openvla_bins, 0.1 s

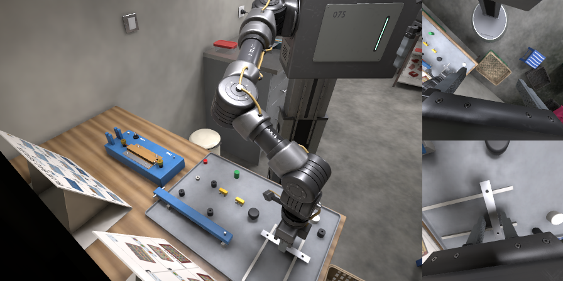R 216 294 698, 2 77 63, 60 -52 61, 34. L 541 -200 614, 2 77 64, 100 1 -5, 110. Camera 714, -2 -77 -64

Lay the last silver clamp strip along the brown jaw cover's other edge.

128 131 130 128 128 128 79 128 128 128 128 128 128 255
